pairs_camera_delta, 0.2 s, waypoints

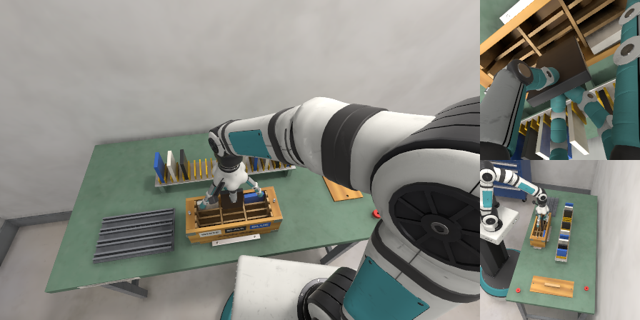R -29 102 698, 0 60 80, -22 -78 59, 11, tips 0 -15 145, 95 -31 143, 7 10 144, -9 9 143, -89 -29 145. Base. Camera 826, 0 -62 -79

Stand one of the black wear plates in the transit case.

position x=+0 y=+27 z=+35 grip=-11 thumb thumb_x=+0 thumb_y=+13 thumb_z=-8 index index_x=+5 index_y=-2 index_z=-4 middle middle_x=+1 middle_y=-7 middle_z=-3 ring ring_x=+1 ring_y=-8 ring_z=-4 little little_x=+0 little_y=+0 little_z=+0 | base forward=+0 left=+0 turn_left=+0.0
